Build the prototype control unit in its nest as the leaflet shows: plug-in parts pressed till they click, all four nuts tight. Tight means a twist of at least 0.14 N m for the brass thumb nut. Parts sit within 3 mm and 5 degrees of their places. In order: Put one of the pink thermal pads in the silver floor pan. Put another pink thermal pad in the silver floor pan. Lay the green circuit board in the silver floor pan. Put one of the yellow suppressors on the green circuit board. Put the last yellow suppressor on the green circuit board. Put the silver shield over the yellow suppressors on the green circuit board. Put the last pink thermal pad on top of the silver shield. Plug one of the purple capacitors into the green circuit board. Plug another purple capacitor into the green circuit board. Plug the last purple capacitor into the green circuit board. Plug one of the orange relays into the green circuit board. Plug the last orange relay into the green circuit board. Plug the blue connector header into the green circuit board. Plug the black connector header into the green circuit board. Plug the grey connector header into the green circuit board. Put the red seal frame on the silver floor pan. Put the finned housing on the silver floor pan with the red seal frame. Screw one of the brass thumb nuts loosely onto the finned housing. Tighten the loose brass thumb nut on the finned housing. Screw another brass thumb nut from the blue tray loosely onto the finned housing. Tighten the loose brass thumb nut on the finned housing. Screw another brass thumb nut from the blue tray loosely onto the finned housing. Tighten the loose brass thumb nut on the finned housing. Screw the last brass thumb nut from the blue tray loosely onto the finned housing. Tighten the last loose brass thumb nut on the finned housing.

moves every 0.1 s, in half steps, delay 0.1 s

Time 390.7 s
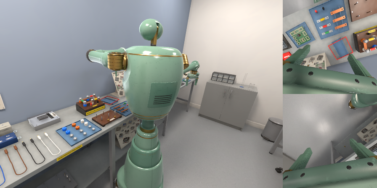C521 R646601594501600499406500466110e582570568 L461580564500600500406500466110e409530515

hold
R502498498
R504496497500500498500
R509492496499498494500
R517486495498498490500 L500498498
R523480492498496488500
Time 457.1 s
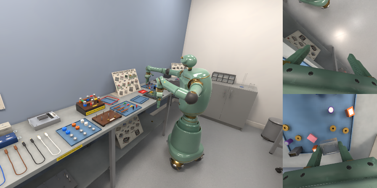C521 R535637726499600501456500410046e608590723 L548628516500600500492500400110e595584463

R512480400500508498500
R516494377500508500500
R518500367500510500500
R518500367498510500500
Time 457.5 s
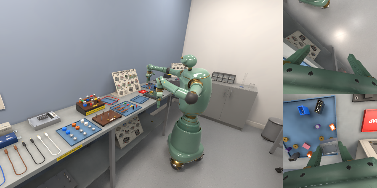C521 R538634704499600502451501413046e606589722 L548628516500600500492500400110e595584463

R518500367498510498500
R518500365498510498500
R518500367498510500500
R518500367498510500500
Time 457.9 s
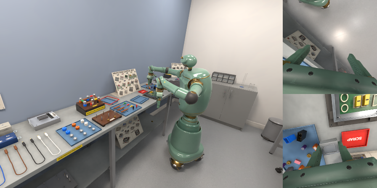C521 R541634676499600502444501417046e597588717 L548628516500600500492500400110e595584463

R517500373498508500500e438498452
R516502385500508500500
R511512417498506500500
R507522450498504500500
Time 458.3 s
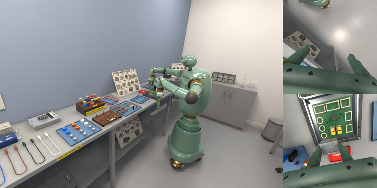C521 R544634651499600502439501421046e586587707 L548628516500600500492500400110e595584463

R506528477
R502526491
R500518500
R500508502
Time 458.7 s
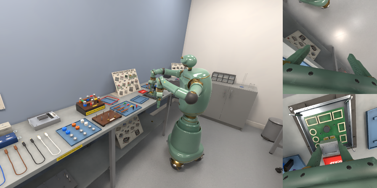C521 R545640646499600501438500421046e584590706 L548628516500600500492500400110e595584463

hold
hold
R502502500
R502506500
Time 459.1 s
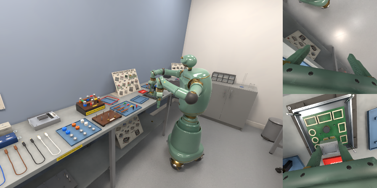C521 R545641646499600501438500421046e584590706 L548628516500600500492500400110e595584463

R502510500
R500514500
R500518500
R500520500
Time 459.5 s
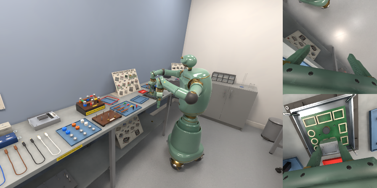C521 R545644646499600501438500421046e585592706 L548628516500600500492500400110e595584463

R502520500
R500516500
R502512500
R502508500
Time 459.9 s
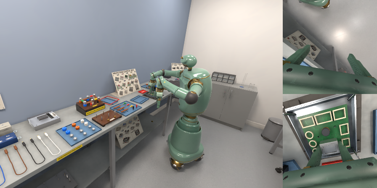C521 R545648646499600501438500421046e585594706 L548628516500600500492500400110e595584463

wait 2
R502502500
R502502500500500500515
R502502500500500500506
hold
